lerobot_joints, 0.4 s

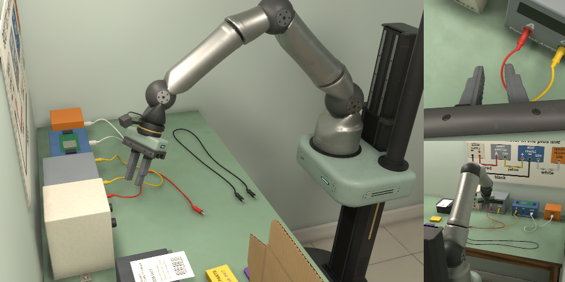R joints 0 40 6 86 14 32 -38, 708 92 94, 38 22 -90, 53 -85 1, 26. Torso joints 473. Base. Camera 874 1077 743, -31 -82 -48, -94 33 4
{"j1.pos": -0.1, "j2.pos": 39.6, "j3.pos": 6.1, "j4.pos": 86.0, "j5.pos": 13.6, "j6.pos": 31.9, "j7.pos": -38.0, "grip.pos": 24, "t1.pos": 473.2, "forward.pos": 0.0, "left.pos": 0.0, "turn_left.pos": 0.0}

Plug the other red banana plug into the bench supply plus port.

{"j1.pos": 12.6, "j2.pos": 39.7, "j3.pos": 22.0, "j4.pos": 88.4, "j5.pos": 12.4, "j6.pos": 40.2, "j7.pos": -67.8, "grip.pos": 24, "t1.pos": 473.2, "forward.pos": 0.0, "left.pos": 0.0, "turn_left.pos": 0.0}
